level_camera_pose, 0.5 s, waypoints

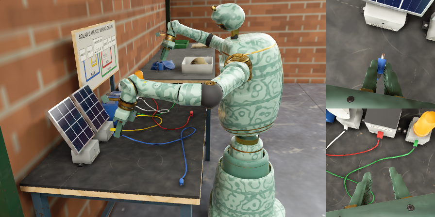R -16 384 1880, -38 92 -12, -31 0 95, 34. L -200 509 1055, -34 94 6, 16 0 99, 13. Base. Camera 1465, -1 36 93, 100 4 0
R496596720462592488469500595034 L450627514466594506516500599013 B500500500

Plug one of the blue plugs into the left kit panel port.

L441636516466594506516500599000
